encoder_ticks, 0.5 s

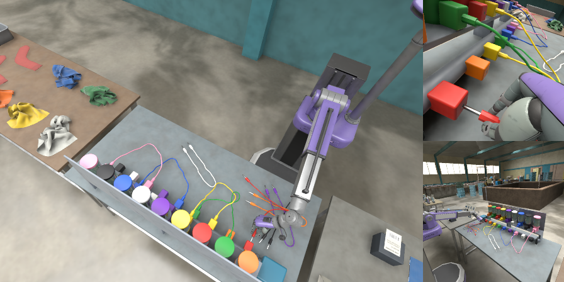R joints -8 76 202 -44 -64 119, 804 -17 57, 40 1 -92, 4 -100 1, 0, tips 15 39 123, 16 63 122, 7 33 70, -8 29 63, -18 31 56. Torso joints 704. Base. Camera 1201 -123 1309, -50 -26 -83, -53 85 6
1959,2910,202,1542,1315,3403,0,15,39,123,16,63,122,7,33,70,-8,29,63,-18,31,56,704,0,0,2048

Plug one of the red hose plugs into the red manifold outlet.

1960,2912,211,1543,1314,3400,0,18,59,114,18,47,118,7,33,69,-9,29,62,-16,31,57,704,0,0,2048
